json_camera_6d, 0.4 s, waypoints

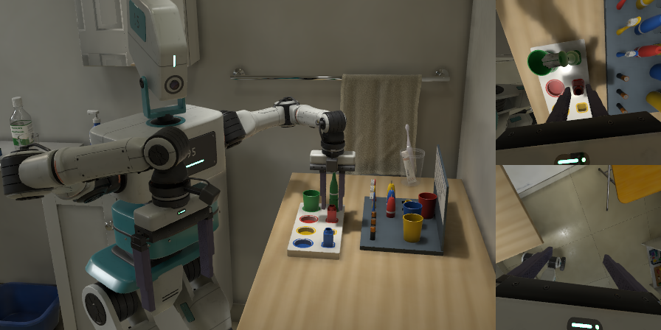R -123 215 1057, 4 94 35, -67 28 -69, 128. L 252 120 1779, 4 94 34, 98 3 -20, 38. Base. Camera 816, -4 -94 -35
{"right": {"position": [-0.123, 0.215, 1.057], "rotation": [0.743, 0.209, -0.636, -0.668, 0.283, -0.688], "gripper": 0.128}, "left": {"position": [0.252, 0.120, 1.779], "rotation": [0.200, -0.344, 0.917, 0.979, 0.035, -0.200], "gripper": 0.038}, "base": [0.000, 0.000, 0.000]}

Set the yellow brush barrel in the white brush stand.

{"right": {"position": [-0.123, 0.215, 1.056], "rotation": [0.743, 0.209, -0.636, -0.668, 0.283, -0.688], "gripper": 0.128}, "left": {"position": [0.293, 0.058, 1.760], "rotation": [-0.092, -0.316, 0.944, 0.990, -0.134, 0.051], "gripper": 0.038}, "base": [0.000, 0.000, 0.000]}
